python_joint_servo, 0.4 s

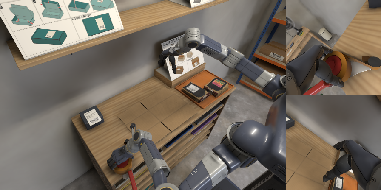R joints -5 101 -63 57 52 -99 52, 592 56 388, 0 0 -100, 100 0 0, 96, tips 15 -12 123, 21 106 124, 4 106 125, -13 107 122, -28 104 102. L joints 78 77 -108 92 37 -72 95, 454 490 49, 0 0 -100, -43 -90 0, 96, tips 15 14 122, 21 -106 124, 4 -103 125, -13 -100 122, -28 -99 105. Torso joints 600. Base. Camera 74 648 932, 55 -45 -70, -63 -78 0
right.servo_j([-0.084, 1.764, -1.091, 1.002, 0.900, -1.725, 0.914])
right.gripper.move(0.096)
right.move_thumb(0.015, -0.012, 0.123)
right.move_index(0.021, 0.106, 0.124)
right.move_middle(0.004, 0.106, 0.125)
right.move_ring(-0.013, 0.107, 0.122)
right.move_little(-0.028, 0.104, 0.102)
left.servo_j([1.367, 1.344, -1.878, 1.614, 0.643, -1.263, 1.650])
left.gripper.move(0.096)
left.move_thumb(0.015, 0.014, 0.122)
left.move_index(0.021, -0.106, 0.124)
left.move_middle(0.004, -0.103, 0.125)
left.move_ring(-0.013, -0.100, 0.122)
left.move_little(-0.028, -0.099, 0.105)
torso.move(0.600)
base.move(0.000, 0.000, 0.000)

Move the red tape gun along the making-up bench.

right.servo_j([-0.086, 1.765, -1.092, 0.998, 0.900, -1.724, 0.912])
left.servo_j([1.366, 1.338, -1.881, 1.609, 0.638, -1.260, 1.651])
left.move_thumb(0.015, 0.016, 0.122)
left.move_index(0.021, -0.108, 0.124)
left.move_middle(0.004, -0.104, 0.125)
left.move_ring(-0.013, -0.102, 0.122)
left.move_little(-0.029, -0.101, 0.104)
